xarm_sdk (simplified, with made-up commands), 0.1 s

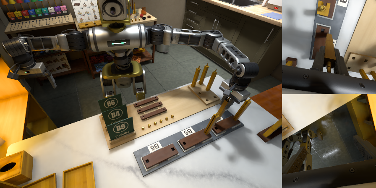R 250 -400 1032, 0 0 -100, 0 -100 0, 110. L 451 483 955, 0 -1 -100, -96 -26 1, 20. Base. Camera 854 4 1512, -70 10 -71, 16 99 -1
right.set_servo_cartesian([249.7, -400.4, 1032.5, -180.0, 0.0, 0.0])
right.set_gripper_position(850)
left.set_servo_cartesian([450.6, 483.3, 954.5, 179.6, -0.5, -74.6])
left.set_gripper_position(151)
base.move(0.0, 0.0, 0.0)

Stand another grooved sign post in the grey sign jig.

right.set_servo_cartesian([249.4, -400.5, 1032.4, -180.0, 0.0, 0.0])
left.set_servo_cartesian([476.2, 481.0, 945.5, 180.2, -0.4, -74.7])
left.set_gripper_position(1)
base.move(-0.1, 0.0, 0.0)
